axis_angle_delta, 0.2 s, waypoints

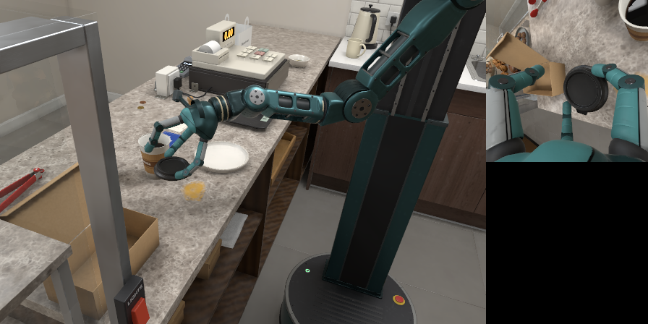R 472 -537 151, 49 -50 -71, -50 50 -70, 86, tips 0 -49 152, 46 26 152, -46 26 153. Camera 1123 -138 629, -80 -26 -54, -35 93 7

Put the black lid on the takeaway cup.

position: -2.9 -3.5 2.1; rotation: 0.00 0.00 -1.00 3.3; gripper: 7.1; thumb: 0.0 0.0 0.0; index: -0.9 -0.5 -0.1; middle: 0.9 -0.5 -0.1
